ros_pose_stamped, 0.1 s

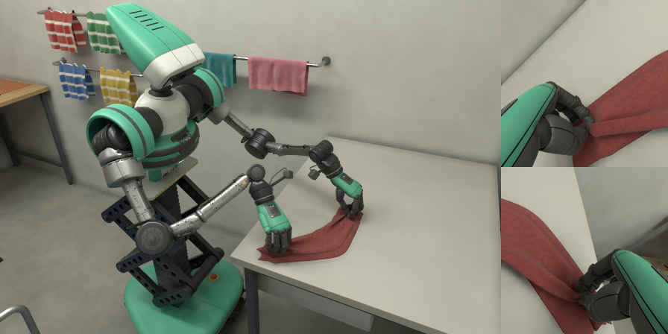R 521 -120 225, 2 -1 -100, 83 -56 2, 0, tips 12 50 119, 22 55 125, 4 60 126, -13 52 122, -28 54 110. L 657 116 220, 1 0 -100, -100 8 -1, 0, tips 12 -50 119, 22 -57 125, 4 -60 126, -12 -52 122, -27 -53 109. Base. Camera 844 -901 976, -40 77 -50, 89 45 -4
right_pose: {position: {x: 0.5212, y: -0.1204, z: 0.2248}, orientation: {x: 0.884, y: 0.467, z: 0.005, w: 0.008}}
right_gripper: {position: 0.0000}
right_thumb: {thumb_x: 0.0120, thumb_y: 0.0500, thumb_z: 0.1195}
right_index: {index_x: 0.0216, index_y: 0.0545, index_z: 0.1245}
right_middle: {middle_x: 0.0043, middle_y: 0.0598, middle_z: 0.1257}
right_ring: {ring_x: -0.0126, ring_y: 0.0517, ring_z: 0.1220}
right_little: {little_x: -0.0276, little_y: 0.0535, little_z: 0.1097}
left_pose: {position: {x: 0.6570, y: 0.1158, z: 0.2201}, orientation: {x: -0.678, y: 0.735, z: -0.003, w: 0.007}}
left_gripper: {position: 0.0000}
left_thumb: {thumb_x: 0.0123, thumb_y: -0.0501, thumb_z: 0.1194}
left_index: {index_x: 0.0225, index_y: -0.0575, index_z: 0.1253}
left_middle: {middle_x: 0.0036, middle_y: -0.0596, middle_z: 0.1261}
left_ring: {ring_x: -0.0123, ring_y: -0.0519, ring_z: 0.1221}
left_little: {little_x: -0.0270, little_y: -0.0531, little_z: 0.1093}
base: {forward: 0.0000, left: 0.0000, turn_left: 0.000}

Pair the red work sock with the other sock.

right_pose: {position: {x: 0.5161, y: -0.1205, z: 0.2201}, orientation: {x: 0.887, y: 0.463, z: 0.004, w: 0.008}}
right_thumb: {thumb_x: 0.0206, thumb_y: 0.0785, thumb_z: 0.1007}
right_index: {index_x: 0.0195, index_y: 0.0336, index_z: 0.1143}
right_middle: {middle_x: 0.0051, middle_y: 0.0453, middle_z: 0.1189}
right_ring: {ring_x: -0.0126, ring_y: 0.0519, ring_z: 0.1220}
right_little: {little_x: -0.0275, little_y: 0.0540, little_z: 0.1097}
left_pose: {position: {x: 0.6530, y: 0.1154, z: 0.2159}, orientation: {x: -0.677, y: 0.736, z: -0.003, w: 0.007}}
left_gripper: {position: 0.0001}
left_thumb: {thumb_x: 0.0206, thumb_y: -0.0788, thumb_z: 0.1003}
left_index: {index_x: 0.0195, index_y: -0.0334, index_z: 0.1138}
left_middle: {middle_x: 0.0048, middle_y: -0.0444, middle_z: 0.1187}
left_ring: {ring_x: -0.0123, ring_y: -0.0522, ring_z: 0.1221}
left_little: {little_x: -0.0271, little_y: -0.0531, little_z: 0.1093}
